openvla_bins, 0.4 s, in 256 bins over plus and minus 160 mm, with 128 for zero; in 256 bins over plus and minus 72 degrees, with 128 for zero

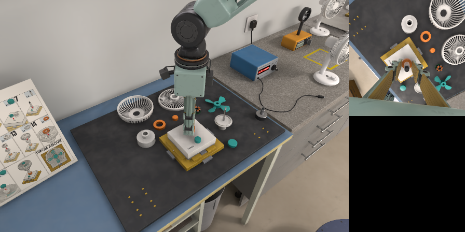R 49 27 817, 2 72 69, 12 -69 72, 37. Camera 689, -2 -72 -69

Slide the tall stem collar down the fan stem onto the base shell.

128 128 128 128 128 128 75
